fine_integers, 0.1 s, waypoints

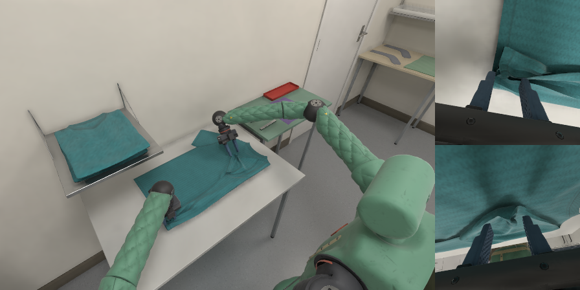R 800 -149 47, -63 5 -77, -7 -100 0, 45. L 687 361 39, 3 0 -100, -8 -100 0, 37. Base. Camera 127 569 990, 56 -49 -67, -66 -75 0
80050,-14871,4712,-29318,1036,10516,4527,68720,36068,3912,-31384,1260,-510,3672,0,0,0

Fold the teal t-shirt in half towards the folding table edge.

83248,-15023,8212,-30210,974,8022,4536,69140,35032,6412,-31381,1910,-2019,4268,0,0,1
